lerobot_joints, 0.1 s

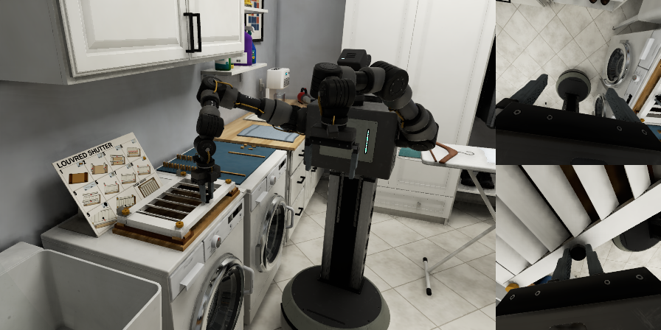R joints -55 131 41 103 -65 17 62, 501 -431 88, 0 0 -100, -97 25 0, 26. L joints 133 -16 -148 46 -73 76 141, 606 60 335, 0 0 -100, 0 -100 0, 110. Torso joints 689. Base. Camera 1479 279 692, -82 -44 -37, -48 88 0
{"right_j1.pos": -55.1, "right_j2.pos": 131.0, "right_j3.pos": 41.3, "right_j4.pos": 102.8, "right_j5.pos": -64.9, "right_j6.pos": 16.9, "right_j7.pos": 62.4, "right_grip.pos": 24, "left_j1.pos": 132.9, "left_j2.pos": -16.2, "left_j3.pos": -147.6, "left_j4.pos": 46.3, "left_j5.pos": -73.4, "left_j6.pos": 75.9, "left_j7.pos": 140.6, "left_grip.pos": 100, "t1.pos": 689.0, "forward.pos": 0.0, "left.pos": 0.0, "turn_left.pos": 0.0}

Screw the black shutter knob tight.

{"right_j1.pos": -55.8, "right_j2.pos": 129.9, "right_j3.pos": 43.0, "right_j4.pos": 103.0, "right_j5.pos": -66.0, "right_j6.pos": 16.1, "right_j7.pos": 92.2, "right_grip.pos": 13, "left_j1.pos": 132.9, "left_j2.pos": -16.1, "left_j3.pos": -147.4, "left_j4.pos": 46.4, "left_j5.pos": -73.6, "left_j6.pos": 75.8, "left_j7.pos": 140.6, "left_grip.pos": 100, "t1.pos": 689.1, "forward.pos": -0.1, "left.pos": 0.0, "turn_left.pos": 0.0}
